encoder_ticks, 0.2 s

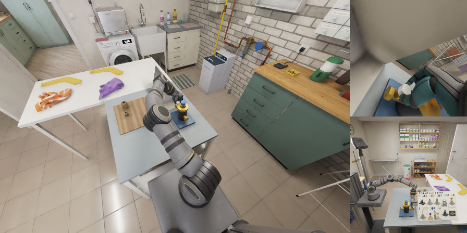R joints -21 66 -59 59 14 76 88, 558 -167 111, -3 0 -100, -31 -95 1, 11, tips 11 23 104, 13 55 105, 6 38 53. Torso joints 576. Base. Head -26 50. Camera 10 124 694, 58 -28 -77, -44 -90 0
1813,2795,1381,2725,2206,2914,3051,11,11,23,104,13,55,105,6,38,53,576,0,0,2048,1752,2616

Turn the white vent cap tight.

1773,2749,1386,2821,2186,2805,2960,12,12,22,104,13,56,105,6,37,54,577,0,0,2048,1753,2616
